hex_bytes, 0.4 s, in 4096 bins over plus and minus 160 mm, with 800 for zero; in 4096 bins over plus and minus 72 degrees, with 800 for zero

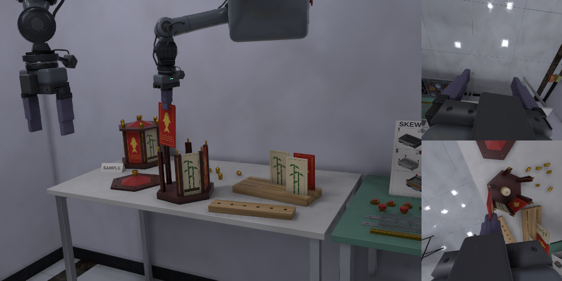R -180 246 1675, -7 99 7, 63 -1 78, 3. L -348 166 920, 0 100 0, -84 0 54, 94. Base. Camera 628, -1 23 97, 100 5 0

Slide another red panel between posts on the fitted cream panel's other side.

7F081F8DE80F80F81AF7A800800800800800800000800800800
